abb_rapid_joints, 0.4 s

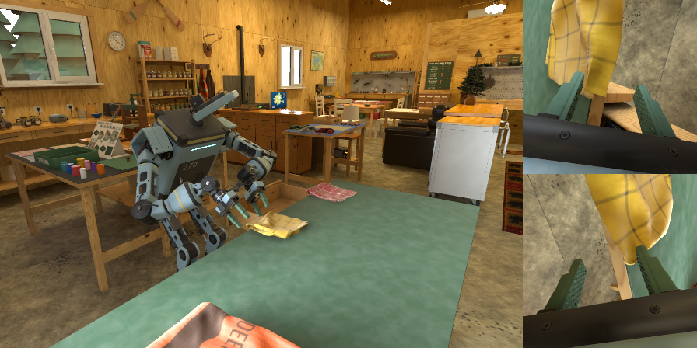R joints 66 34 -34 112 19 -75 -49, 634 -221 819, 78 8 -62, 62 0 78, 60. L joints 102 11 -84 91 22 -63 -10, 633 -79 818, 74 -34 -58, -62 1 -79, 60. Torso joints 321. Base. Camera 1418 -1097 1374, -59 76 -29, 79 61 -2
T_ROB_R: MoveAbsJ [66.4,34.2,-34.5,112.3,19.3,-74.5,-49.1], vmax, fine, tool0;
T_ROB_R: g_MoveTo 60.2;
T_ROB_L: MoveAbsJ [101.9,11.2,-83.8,91.2,22.2,-62.7,-10.5], vmax, fine, tool0;
T_ROB_L: g_MoveTo 60.1;
Set_torso [320.7];
Set_base [0.0,0.0,0.0];

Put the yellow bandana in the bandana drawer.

T_ROB_R: MoveAbsJ [67.9,32.2,-35.3,107.4,18.2,-71.8,-49.9], vmax, fine, tool0;
T_ROB_R: g_MoveTo 48.3;
T_ROB_L: MoveAbsJ [101.4,12.0,-84.7,90.1,22.0,-60.4,-10.0], vmax, fine, tool0;
T_ROB_L: g_MoveTo 28.0;
Set_base [0.1,0.1,0.0];
